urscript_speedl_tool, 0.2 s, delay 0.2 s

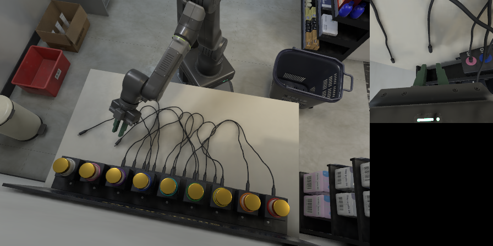R -256 803 261, -42 70 -57, 80 -1 -59, 21. Base. Camera 882, 1 94 35, 100 -1 0

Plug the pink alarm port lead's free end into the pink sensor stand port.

speedl(in_tool([0.022, 0.000, 0.074, 0.00, 0.00, 0.00]), a=5)
rq_move(206)
set_base([0.000, 0.000, 0.00])
